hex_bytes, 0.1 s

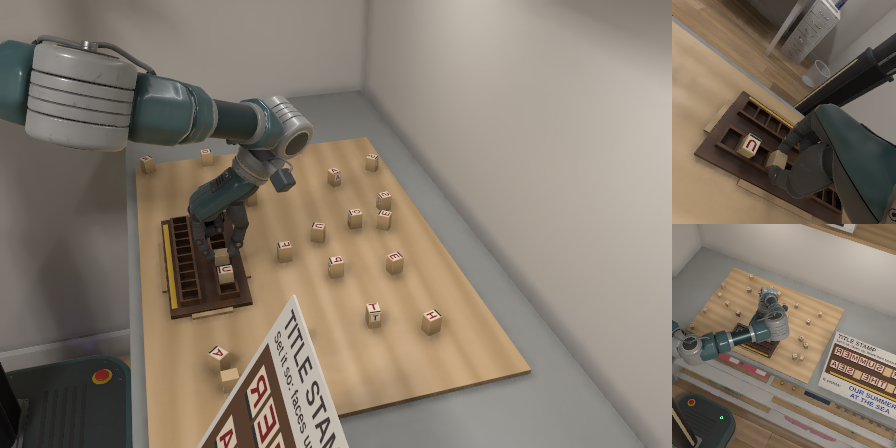R -175 592 757, -2 100 0, -96 -2 -27, 9, tips 15 29 124, 15 61 126, 7 45 62, -10 43 56, -22 42 51. Base. Camera 643, 1 58 82, 100 -1 0

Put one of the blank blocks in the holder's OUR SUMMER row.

8017FB820800800800FFF800800800800800800800800800800800800800800800800800800
